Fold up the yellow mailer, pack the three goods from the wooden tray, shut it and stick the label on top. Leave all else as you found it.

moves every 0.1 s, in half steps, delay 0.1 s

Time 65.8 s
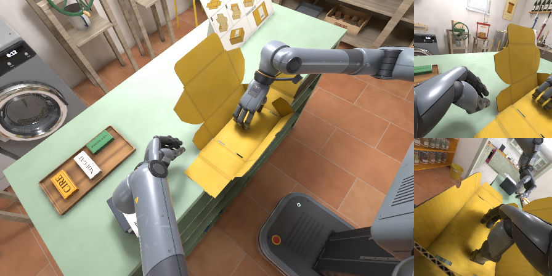C561 R527655360498600500433499426069t516503623i527589624m506588624r484590621e629620379 L467640324558569543559501419002t517463623i524445624m506444625r487443621e496588209

L479530532512468485500i500498500m500499500
Ri500502500 L482530534514470485500
Rm500507502 L488522523509482491500
Rt501501501
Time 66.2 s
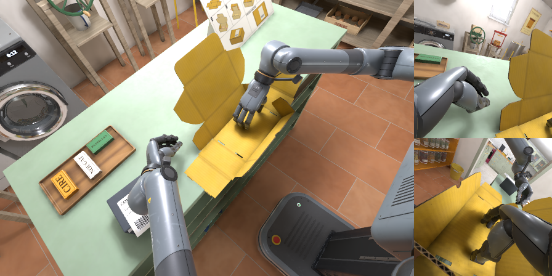C561 R527655360498600500433499426069t517503623i527589625m506588624r484590621e629620379 L463645331554558561575500434004t517463624i524443624m506443624r487443621e496593210

Ri500502501m500508503 L496504504500498500500
hold
Rm500509502
hold
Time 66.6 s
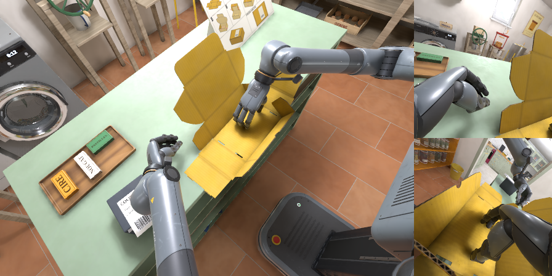C561 R527655360498600500433499426069t517504624i527590626m506588625r484590621e630620379 L463646331553557562576500435004t517463624i524443624m506443624r487443621e496593211

Ri500502500m500503501
Rt500505500i500499500m500500501 L493506505
Rt501510500i500496500m500498500 L491508505
Rt501512500i500495500 L491508505
Ri500496500
Rt501510500m500499500
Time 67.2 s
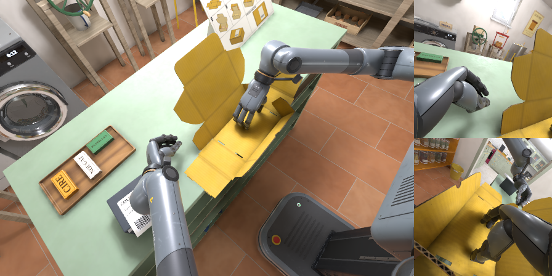C561 R527655360498600500433499426069t517504624i527590625m506588624r484590621e629620379 L463646332553557562576500435004t517463624i524443624m506443624r487443621e496594211

Rt500508500i500498500
Rt500506500m500500501
Rt500504500i500499500m500501501 L512510519e493486509
Rt500503500 L543520549498498500500e483470526
L553520550e481460530
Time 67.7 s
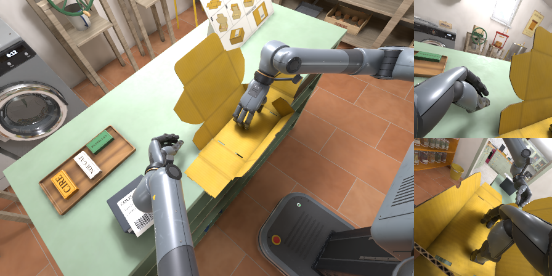C561 R527655360498600500433499426069t516503623i527590625m506588624r484590621e629620379 L465647334553557562576500435004t517463624i524443624m506443624r487443621e496593212

R504536504t500503500 L540512520e489458511
Rt500502501 L523508494498498500500e499478490
Re505510494 L525506488e508506477
Rm500502501 L531510489500500498500t499502500e520536464
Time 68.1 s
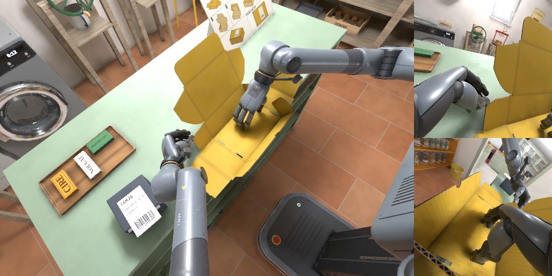C561 R527655360498600500433499426069t517503623i527590625m506588624r484590621e629620379 L474648337552558562577500436001t518461623i524443624m506443624r487443621e493586215

Rt500502500i500501500 L541514492500498498500e532570457
Ri500501500 L549518493498494498500t497508501e549600451
L545510494500488500500t498507501
L553508497500484500500
